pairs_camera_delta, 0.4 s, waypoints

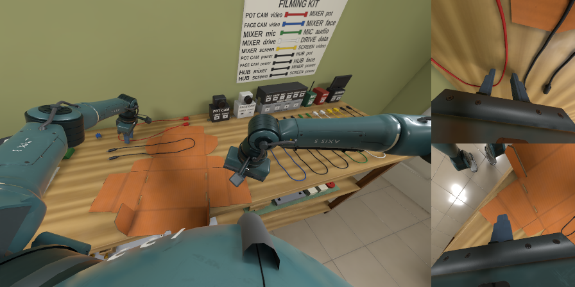R 68 119 452, -15 68 72, -94 -33 11, 0. L -441 -26 731, -35 68 64, 3 69 -72, 34. Base. Head 12 44. Camera 508, 0 -72 -70

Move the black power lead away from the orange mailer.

R: position x=+0 y=+0 z=+1 rotation rx=-0.1 ry=+0.0 rz=-0.1 | L: position x=+0 y=-2 z=-2 rotation rx=+0.3 ry=-0.2 rz=-0.1 grip=+9 | base forward=+0 left=+0 turn_left=+0.0
